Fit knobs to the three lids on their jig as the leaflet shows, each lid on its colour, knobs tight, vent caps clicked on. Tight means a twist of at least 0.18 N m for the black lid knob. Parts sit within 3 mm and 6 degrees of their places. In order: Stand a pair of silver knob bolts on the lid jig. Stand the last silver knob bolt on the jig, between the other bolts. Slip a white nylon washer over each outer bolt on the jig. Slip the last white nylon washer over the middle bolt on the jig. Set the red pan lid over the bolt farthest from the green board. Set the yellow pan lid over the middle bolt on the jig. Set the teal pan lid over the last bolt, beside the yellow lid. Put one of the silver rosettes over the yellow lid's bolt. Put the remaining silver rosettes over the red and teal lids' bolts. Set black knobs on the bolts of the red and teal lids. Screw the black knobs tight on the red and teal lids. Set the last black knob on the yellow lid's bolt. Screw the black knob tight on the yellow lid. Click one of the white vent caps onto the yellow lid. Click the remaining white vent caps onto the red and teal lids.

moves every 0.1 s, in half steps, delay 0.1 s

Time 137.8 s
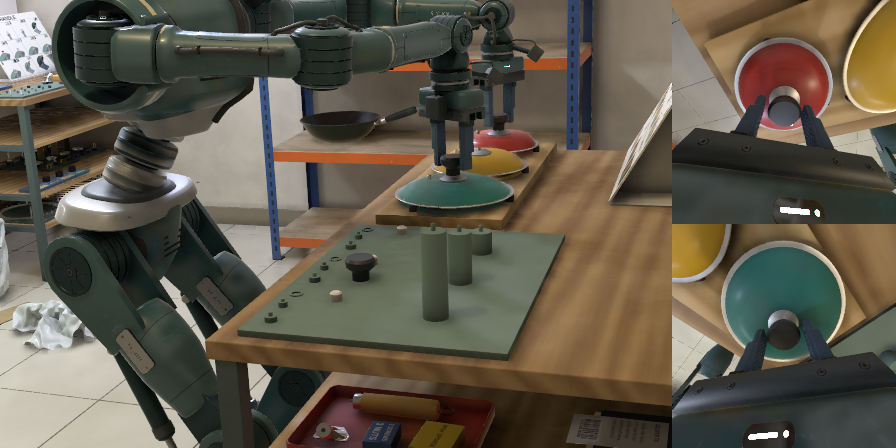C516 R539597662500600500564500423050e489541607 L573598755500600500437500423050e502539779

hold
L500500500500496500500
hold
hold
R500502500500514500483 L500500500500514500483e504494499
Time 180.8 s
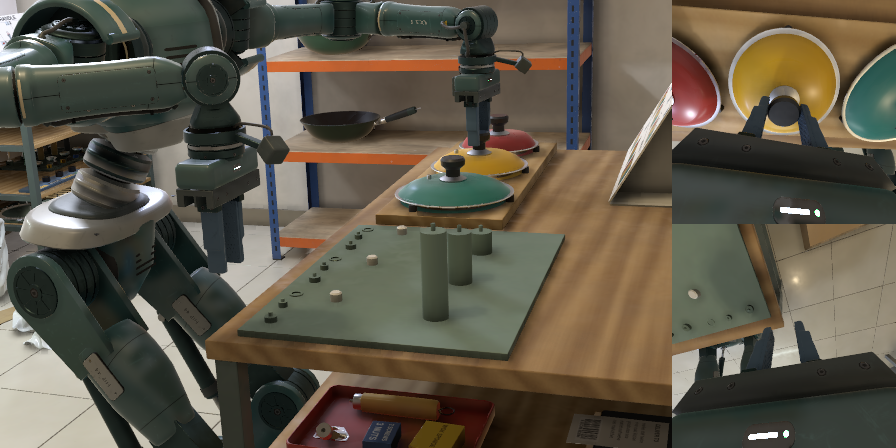C516 R459591525500600500461500408030e385537515 L557598711500600500451500413040e496540754

L500500500500434500500
L500498500500404500500
L500498500499390502500e502494499
L500498500499390502500
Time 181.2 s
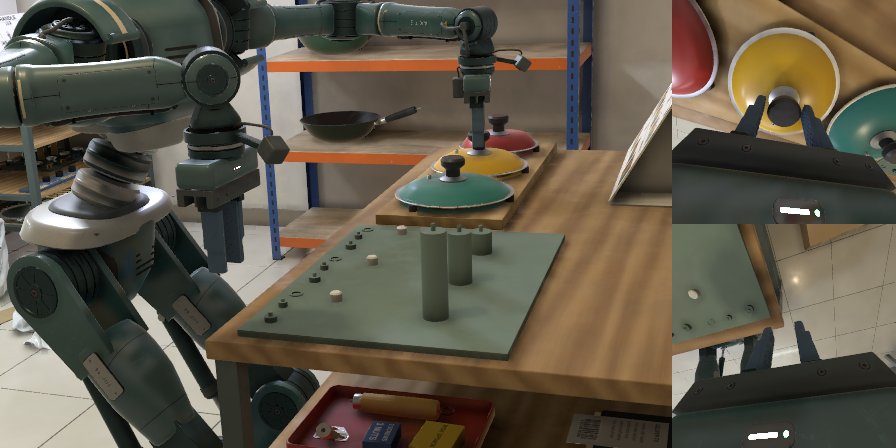C516 R459591525500600500461500408030e385537515 L557598711500600500505500400050e496539754

L502498499500388500500
L500500500500388500500
L500500500500388500500
L500500500500388500500
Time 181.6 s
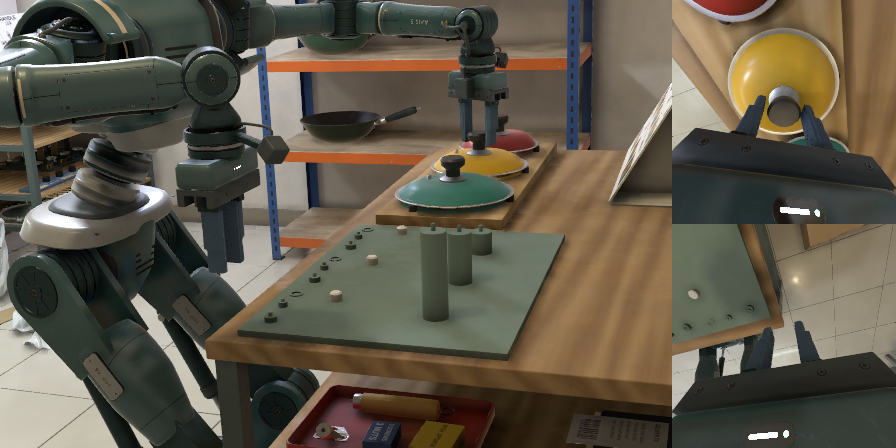C516 R459591525500600500461500408030e385537515 L557598711500600500577500436050e496540754

L500500500500388500500
L500500500499388502500
L500500500499388502500e502496499
L500500500500388500500
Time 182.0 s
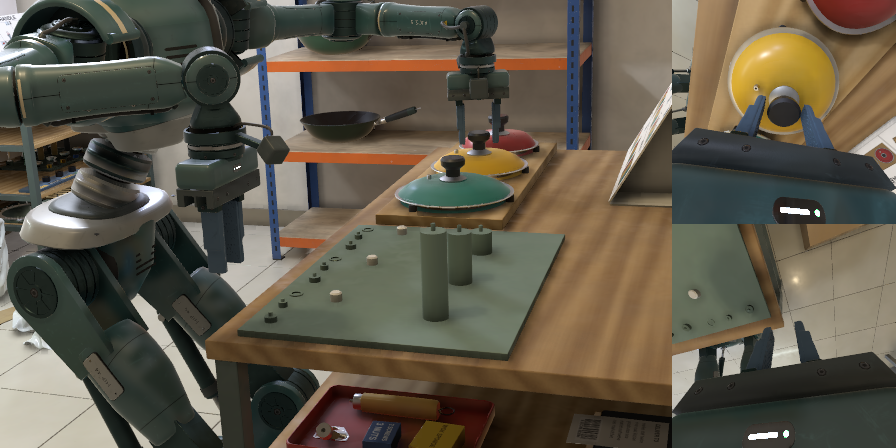C516 R459591525500600500461500408030e385537515 L557598711500600500599500513050e496540754

L500498500500388500500
L500500500500388500500
L500500500501388502500
L500500500501388502500
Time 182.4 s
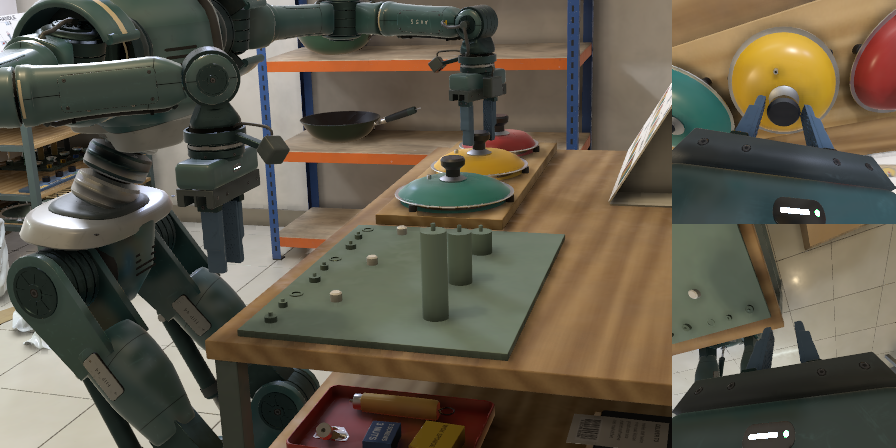C516 R459591525500600500461500408030e385538515 L557598711500600500557500582050e496540754

L500500500500388500500e502496499
L500500500500388500500
L500500500500386500500
L500502500498388501500
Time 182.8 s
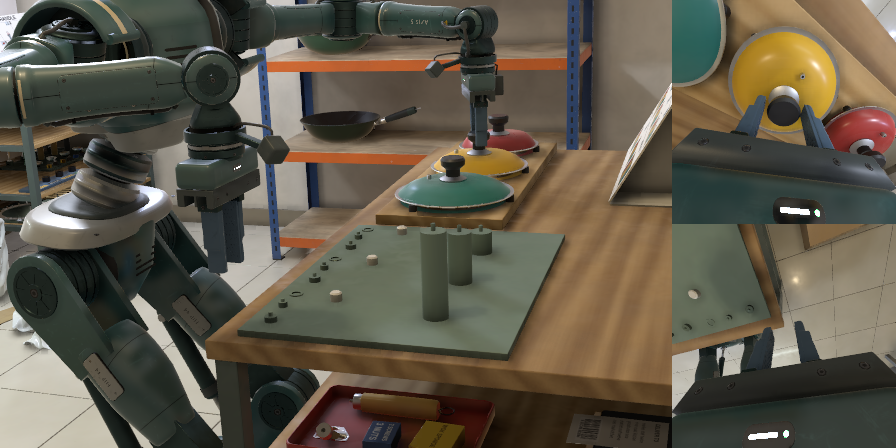C516 R459591525500600500461500408030e385538515 L557598711500600500478500598050e496540754

L500500500498388501500
L500500500501388502500
L500500500501388502500e502494499
L500500500501388502500
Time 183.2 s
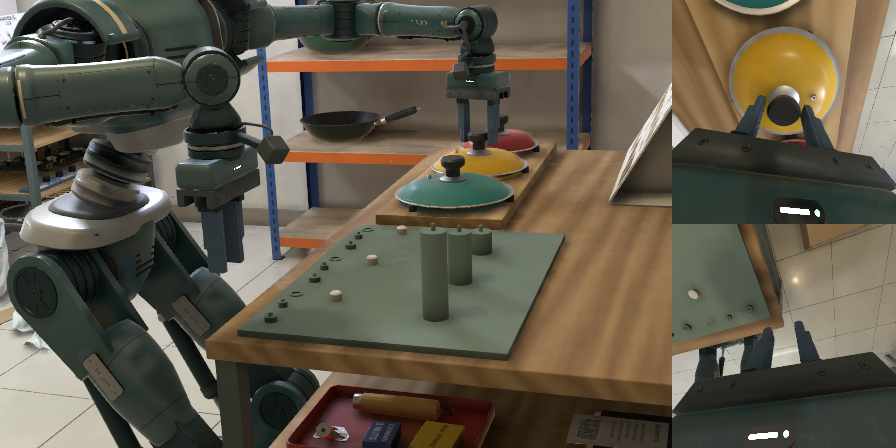C516 R459591525500600500461500408030e385538515 L557598711500600500413500549050e496540754

L500498500500388500500
L500500500500386500500
L500500500500388500500
L500500500499394502500
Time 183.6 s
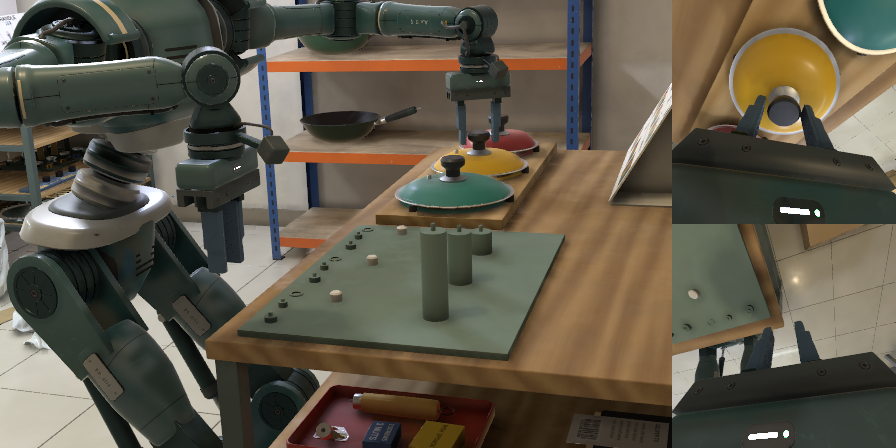C516 R459591525500600500461500408030e385538515 L557598711500600500405500469050e496540754

L500500500499434502500
L500500500500476500500
hold
L500500500500500500500
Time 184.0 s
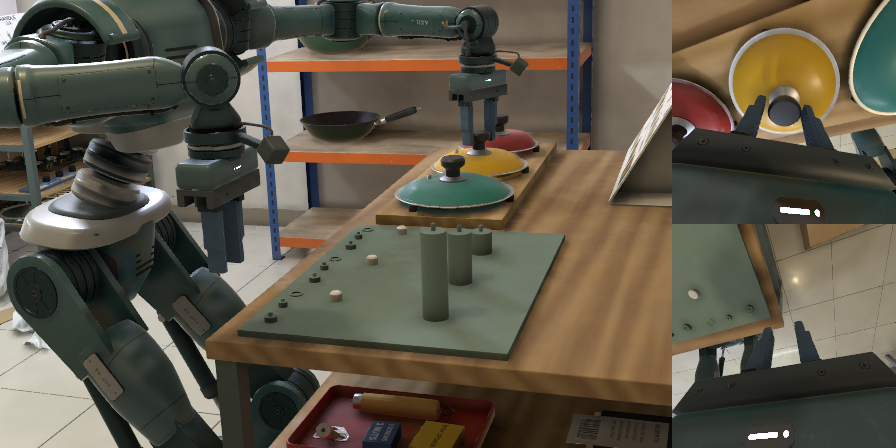C516 R459591525500600500461500408030e385538515 L557598711500600500424500435050e496540754

L500500500500502500483
L500502500500514500500
L500502500500532500500
L500502500500564500500
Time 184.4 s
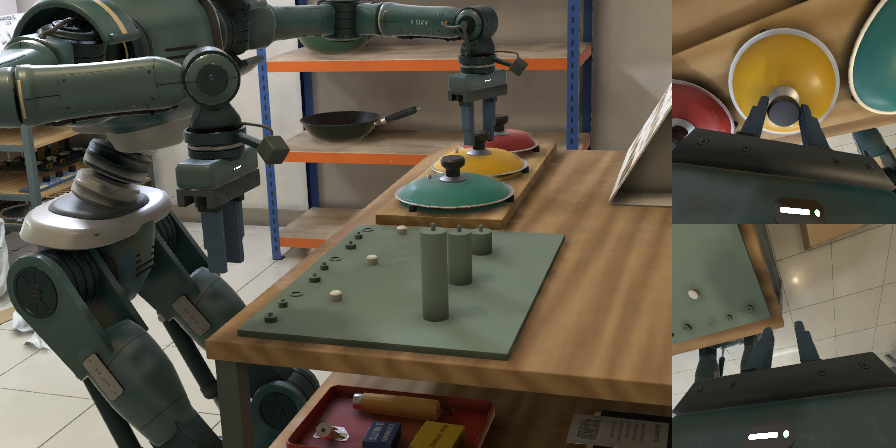C516 R459591525500600500461500408030e385538515 L557598711500600500420500440041e496540754

L500502500500594500500
L500502500499610498492e502496499
L500502500499614498500
L500502500501614498500
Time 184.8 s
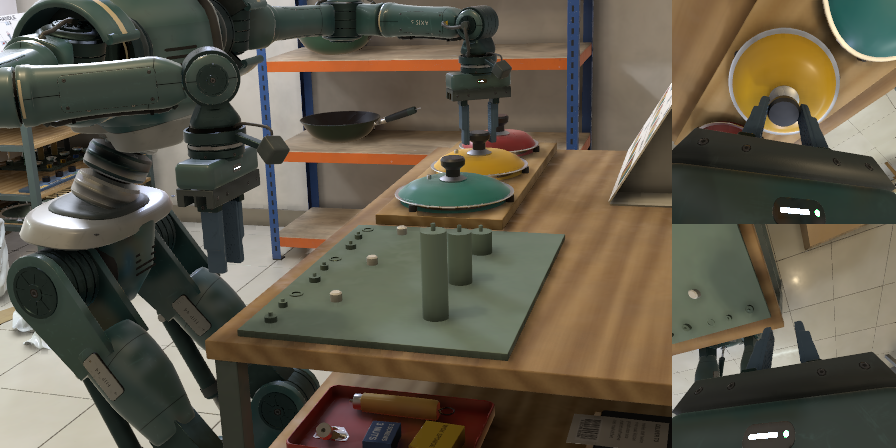C516 R459591525500600500461500408030e385537515 L557598711500600499400500505040e496540754

L500502500501612498500
L500502500500612500500
L500502500500612500500
L500502500499612498500e502496499
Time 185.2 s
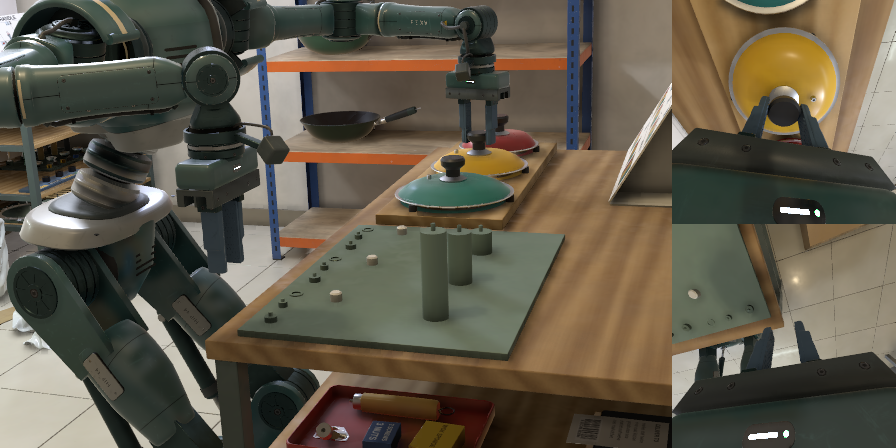C516 R459591525500600500461500408030e385537515 L557598711500600500436500577040e496540754

L500502500499614498500
L500502500499614498500
L500502500500612500500
L502502499500612500500
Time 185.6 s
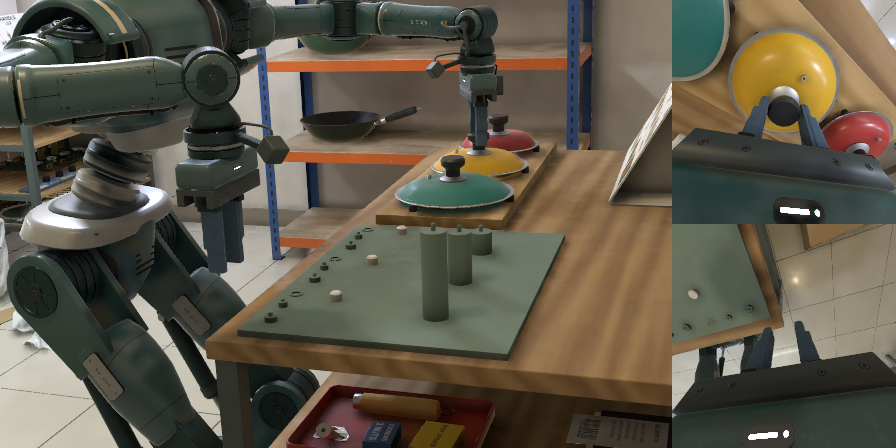C516 R459591525500600500461500408030e385537515 L557598711500600500514500599040e496540754

L502502499500614500500
L500502500499614498500e499494502
L500504500499612498500
L500504500499612498500
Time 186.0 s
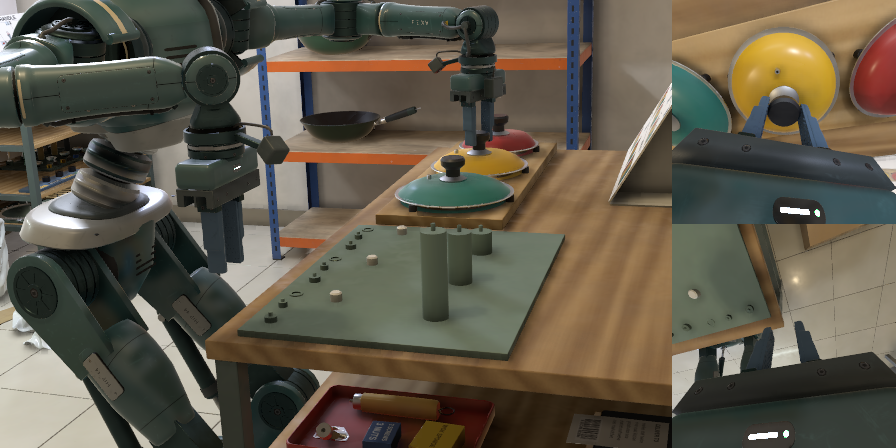C516 R459591525500600500461500408030e385538515 L557598711500600500583500556040e496539754

L500504500500612500500
L500504500500612500500
L500504500500612500500
L500504500500612500500
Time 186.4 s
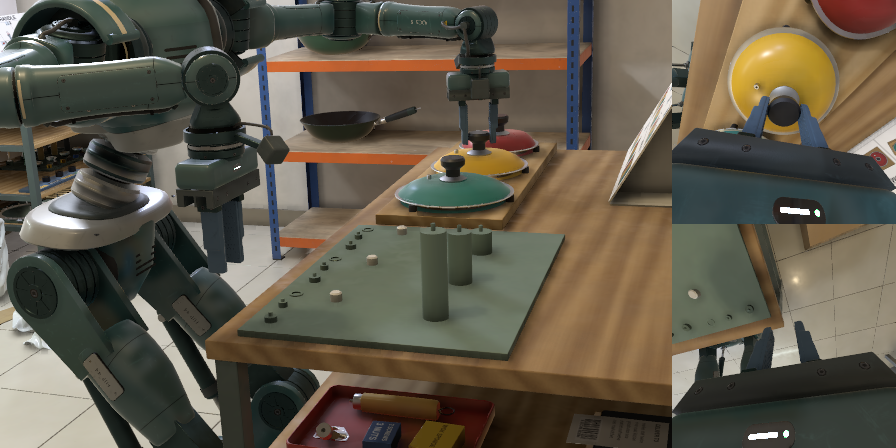C516 R459591525500600500461500408030e385538515 L557598711500600500597500477040e496540754

L500504500500612500500
L500504500500612500500e502494499
L500504500500612500500
L500504500500612500500
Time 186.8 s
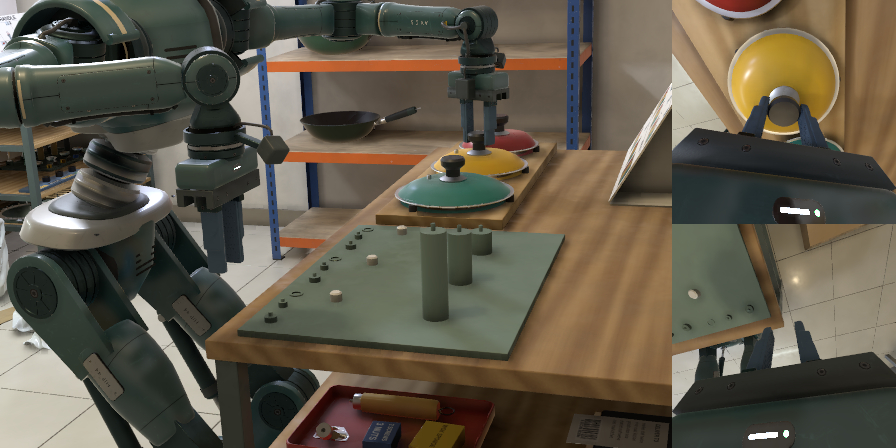C516 R459591525500600500461500408030e385537515 L557598711500600500549500413040e496539754

L500504500500614500500
L500504500499612498500
L500504500499604498500
L500504500500566500500
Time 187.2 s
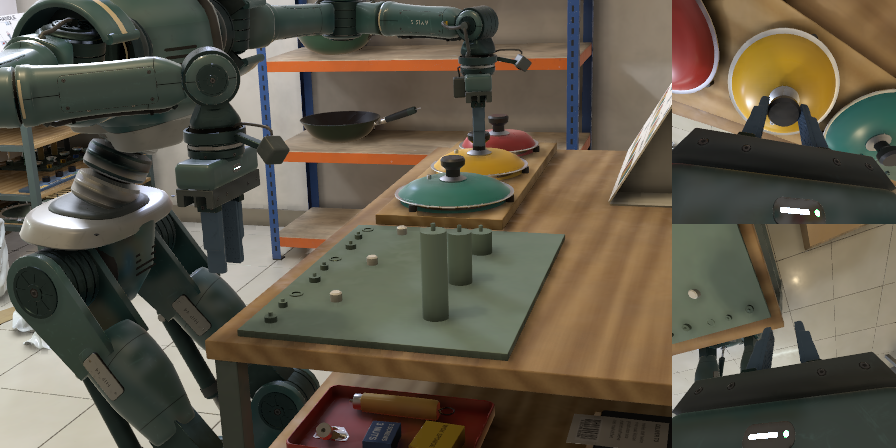C516 R459591525500600500461500408030e385537515 L557598711500600499469500405040e496540755

L500504500500526500500
hold
hold
L500500500500500500500
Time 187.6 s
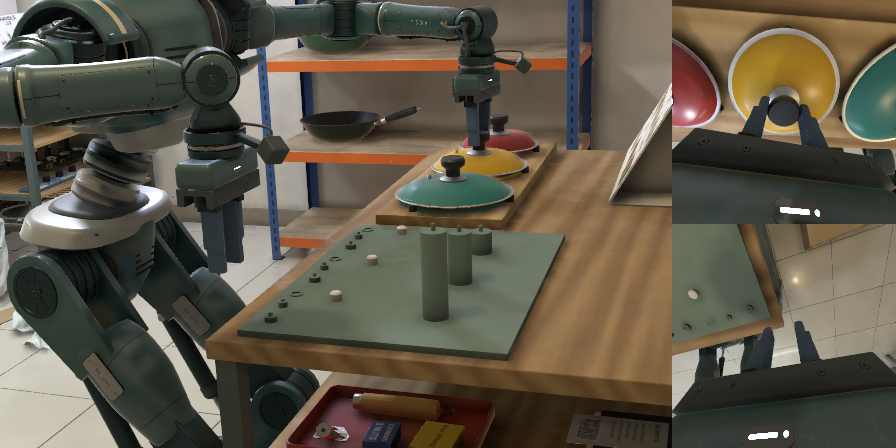C516 R459591525500600500461500408030e385537515 L557598711500600500450500413040e496540755

hold
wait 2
L500502500500484500510
L500504500501466502500
L500502500501434502500
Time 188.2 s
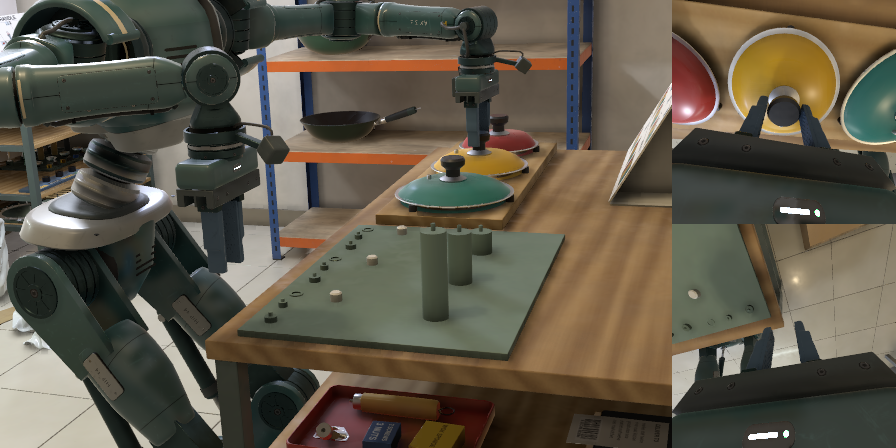C516 R459591525500600500461500408030e385537515 L557599711500600500461500408050e496540754

L500500500500406500500
L500498500500392500500
L500498500500388500500
L500500500501388502500
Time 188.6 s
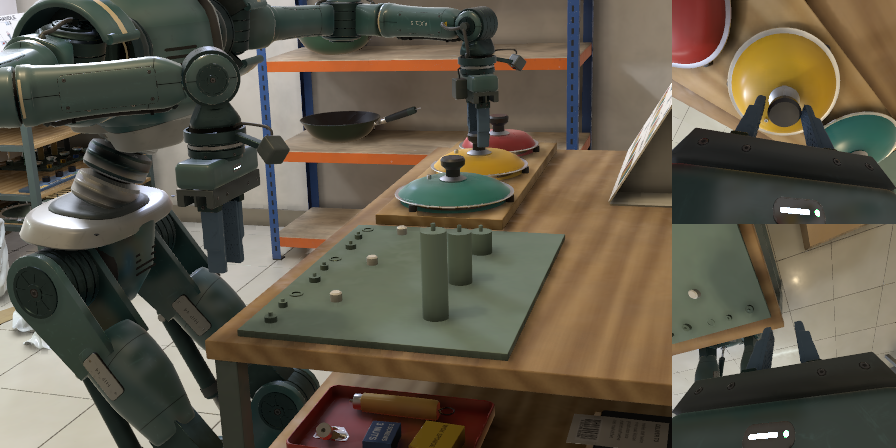C516 R459591525500600500461500408030e385537515 L557598711500600500535500406050e496540754

L500500500499388502500
L500500500498388501500e502496499
L500498500500388500500
L500498500500388500500
